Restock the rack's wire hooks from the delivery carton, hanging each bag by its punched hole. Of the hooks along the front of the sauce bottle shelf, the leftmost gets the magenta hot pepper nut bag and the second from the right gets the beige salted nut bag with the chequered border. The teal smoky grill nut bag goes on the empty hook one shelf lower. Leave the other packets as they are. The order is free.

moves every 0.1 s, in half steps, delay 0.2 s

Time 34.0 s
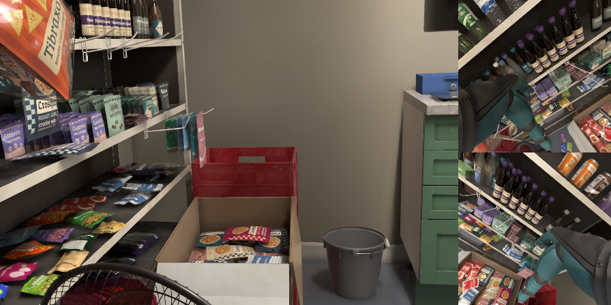C512 R508450654500600500402500518096t515488623i521606624m504606625r487607622e596449693 L480452562500600499598500482096t515512623i521394624m504394625r487393622e539448486

hold
B500495504
B500481512
B500465523
B499455529
B498456530
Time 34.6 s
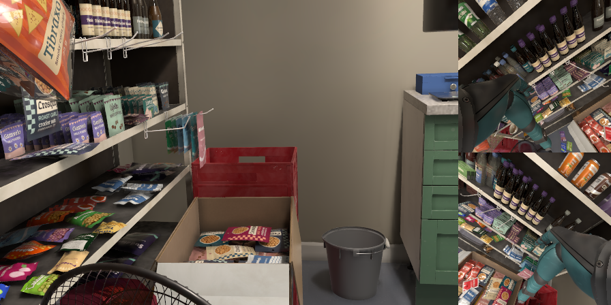C512 R506450656500600500401500514096t515488623i521606624m504606625r487607622e593449699 L481452564500600499599500485096t515512623i521394624m504394625r487393622e543448490

B498465524
B499481513
hold
hold
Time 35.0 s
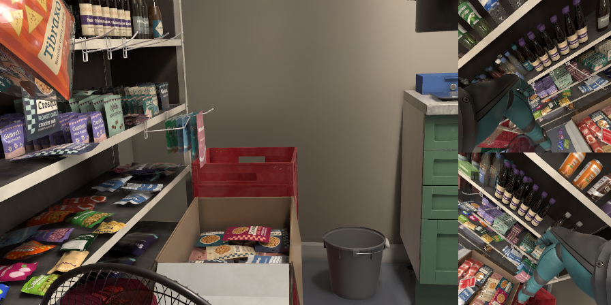C512 R503449663500600500400500507096t515488623i521606624m504606625r487607622e587449711 L485452568500600500600500492096t515512623i521394624m504394625r487393622e551448498

hold
hold
hold
hold
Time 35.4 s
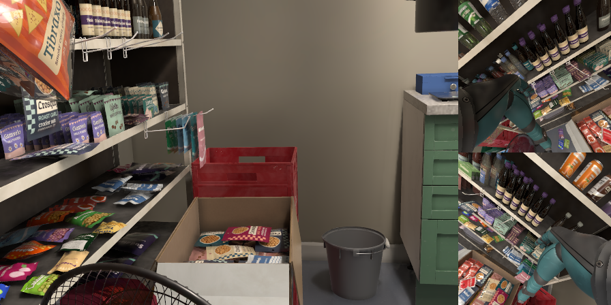C512 R503450662500600500400500508096t515488623i521606624m504606625r487607622e587449710 L484452567500600500600500492096t515512623i521394624m504394625r487393622e551448498

hold
R500504500 L500504500
R500512500e500512500 L500512500e500512500
R500518500e500520500 L500518500e500520500
R500524500e499526498 L500524500e500526500
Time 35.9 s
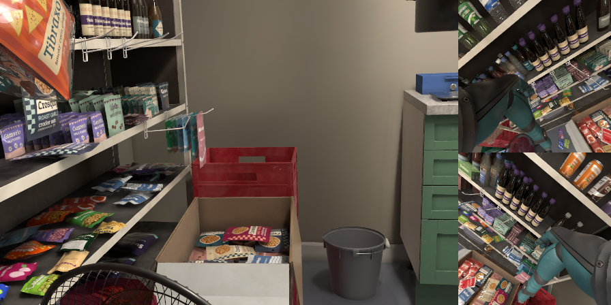C512 R503450662500600500400500508096t515488623i521606624m504606625r487607622e587450710 L484453567500600500600500492096t515512623i521394624m504394625r487393622e551449497

R500528500e500530500 L500528500e500530500
R500538500e500536500 L500538500e500536500
R500542500e501540502 L500542500e500540500
R500548500e502544503 L500548500e501544497
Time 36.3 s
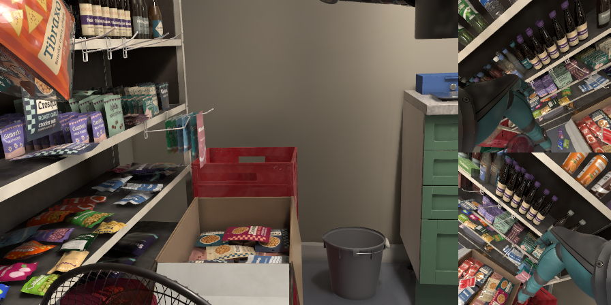C512 R503456662500600500400500508096t515488623i521606624m504606625r487607622e587456710 L484459567500600500600500492096t515512623i521394624m504394625r487393622e551456498

R500542500e501540502 L500542500e501540497
R500540500e501538502 L500540500e501538497
R500532500e500532500 L500532500e500532500
R500534500e500532500 L500534500e500534500
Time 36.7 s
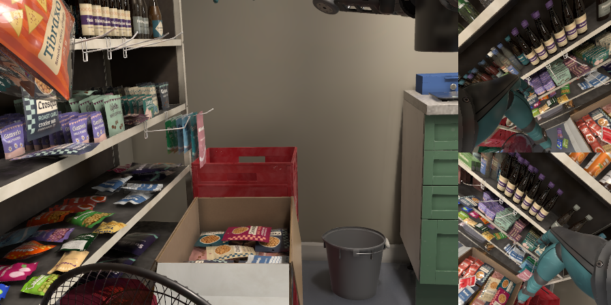C512 R503466662500600500400500508096t515488623i521606624m504606625r487607622e587465711 L485469568500600500600500492096t515512623i521394624m504394625r487393622e551465497

R500534500e500534500 L500534500e500534500
R500534500e500534500 L500534500e500534500
R500530500e500532500 L500530500e500532500
R500530500e500530500 L500528500e500530500
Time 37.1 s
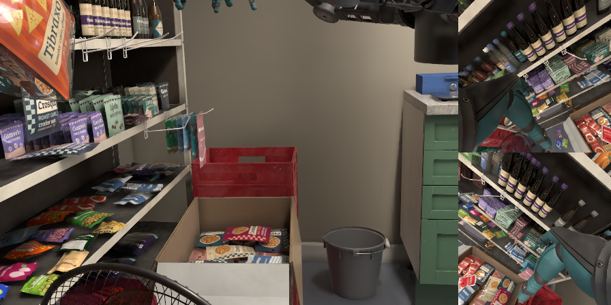C512 R503473662500600500400500508096t515488623i521606624m504606625r487607622e587472711 L485476568500600500600500492096t515512623i521394624m504394625r487393622e551472497

R500530500e500528500 L500528500e500528500
R500530500e500528500 L500530500e500530500
R500528500e500530500 L500530500e500530500
R500530500e500530500 L500530500e500530500
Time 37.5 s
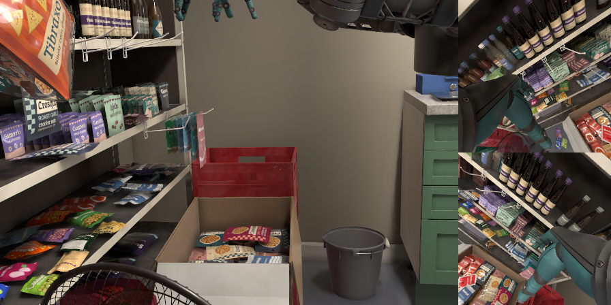C512 R503480662500600500400500508096t515488623i521606624m504606625r487607622e587478711 L484482568500600500600500492096t515512623i521394624m504394625r487393622e551478497

R500530500e500530500 L500530500e500530500
R500530500e500530500 L500530500e500530500
R500530500e500530500 L500530500e500530500
R500528500e499530498 L500528500e500528500
